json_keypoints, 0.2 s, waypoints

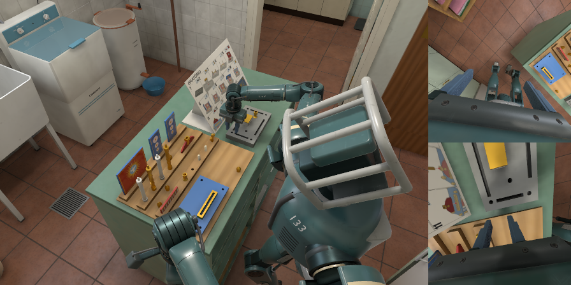R 203 -592 93, 0 -1 -100, -86 52 0, 34. L 391 145 400, 0 0 -100, 0 -100 0, 110. Base. Camera 331 391 1108, -3 -66 -75, -100 5 -1
{"right": {"points": [203.7, -591.1, 212.6, 226.4, -605.6, 92.6, 180.2, -577.8, 92.6]}, "left": {"points": [390.8, 144.7, 520.1, 391.1, 79.6, 400.1, 390.8, 209.6, 400.1]}, "base": [0.0, 0.0, 0.000]}

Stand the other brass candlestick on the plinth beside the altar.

{"right": {"points": [239.7, -553.1, 211.6, 264.7, -567.4, 91.7, 216.0, -538.0, 91.5]}, "left": {"points": [390.8, 144.8, 520.2, 391.1, 79.7, 400.3, 390.8, 209.7, 400.2]}}
